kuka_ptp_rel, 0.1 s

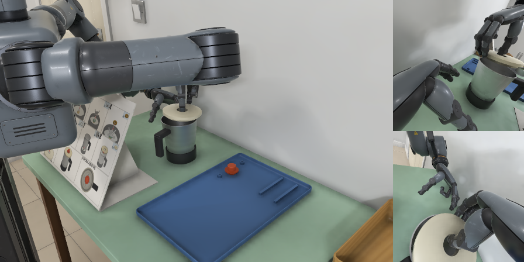R joints 88 34 -89 111 66 -44 45, 454 164 171, -9 -1 -100, 46 88 -5, 37, tips 17 20 124, 26 74 125, 6 74 125, -13 42 57. L joints 52 91 -109 99 23 50 94, 430 281 83, -28 -79 -55, -92 38 -8, 96, tips 17 13 122, 29 -106 123, 6 -107 125, -13 -40 66. Torso joints 676. Base. Camera 140 -845 618, 29 84 -45, 94 -35 -4

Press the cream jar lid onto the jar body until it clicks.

R: PTP_REL {A1 0.06, A2 -0.69, A3 -1.17, A4 -0.48, A5 -1.01, A6 0.94, A7 0.91}
R: GRIP(22.8)
L: PTP_REL {A1 -0.14, A2 -0.20, A3 0.00, A4 -0.16, A5 0.13, A6 0.00, A7 -0.20}
SET_torso({t1 1.6})
